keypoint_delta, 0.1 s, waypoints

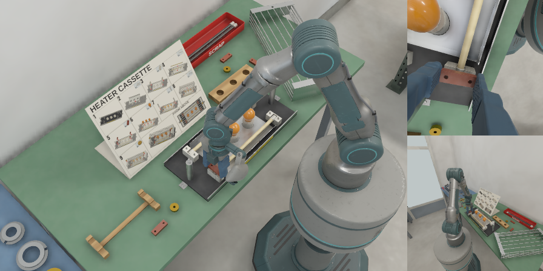R 41 1286 761, 8 99 -7, 73 -11 -67, 55. Base. Camera 1347, -1 82 58, 100 2 0

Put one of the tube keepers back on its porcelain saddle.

R500510500507499494493501506 B500500500
